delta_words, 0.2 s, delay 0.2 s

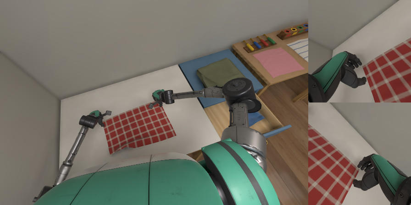R -48 836 501, -1 100 2, -50 -2 86, 42, tips 15 19 124, 21 76 125, 4 75 125, -13 75 121, -28 77 109. L -408 831 374, 2 100 -5, 44 -6 -90, 42, tips 15 -18 124, 21 -75 125, 4 -75 125, -12 -76 122, -27 -78 109. Base. Camera 1714, -8 86 51, 100 9 0

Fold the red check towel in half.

R left 17 down 11 away 36 tipnear 3 tipright 2 close 1t500499500m500500500r500500500l500500500 L right 5 down 11 away 27 tipaway 1 cw 16 open 1t500501500i500500500m500500500r500500500l500500500 B500500500
